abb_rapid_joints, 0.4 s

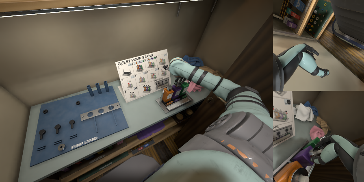R joints 10 70 -12 99 77 -124 146, 377 -564 982, 0 1 -100, 0 -100 -1, 30, tips 12 17 105, 20 59 105, 5 60 105. L joints -38 8 -3 86 10 -45 1, 24 325 611, -48 23 -85, -86 5 50, 39, tips 13 -4 104, 12 -75 105, 6 -36 62. Torso joints 353. Base. Head -31 46. Camera 76 -44 1483, 57 -36 -74, -52 -85 2
T_ROB_R: MoveAbsJ [10.5,69.7,-11.9,99.0,77.3,-123.7,145.8], vmax, fine, tool0;
T_ROB_R: g_MoveTo 30.2;
T_ROB_R: Set_thumb [12.2,16.9,104.5];
T_ROB_R: Set_index [20.2,59.1,105.3];
T_ROB_R: Set_middle [5.0,60.4,105.3];
T_ROB_L: MoveAbsJ [-37.9,7.6,-3.4,85.5,9.8,-44.6,0.8], vmax, fine, tool0;
T_ROB_L: g_MoveTo 39.0;
T_ROB_L: Set_thumb [13.1,-4.0,104.1];
T_ROB_L: Set_index [12.3,-75.1,105.2];
T_ROB_L: Set_middle [5.5,-36.3,62.1];
Set_torso [353.1];
Set_base [0.0,0.0,0.0];
Set_head [-31.4,46.0];

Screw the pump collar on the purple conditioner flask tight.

T_ROB_R: MoveAbsJ [-8.8,76.9,-0.5,104.9,62.8,-78.0,90.4], vmax, fine, tool0;
T_ROB_R: g_MoveTo 43.3;
T_ROB_R: Set_thumb [12.2,11.6,104.5];
T_ROB_R: Set_index [20.2,66.4,105.3];
T_ROB_R: Set_middle [5.0,67.4,105.3];
T_ROB_L: g_MoveTo 39.2;
T_ROB_L: Set_thumb [13.0,-4.1,104.1];
T_ROB_L: Set_index [12.3,-75.2,105.2];
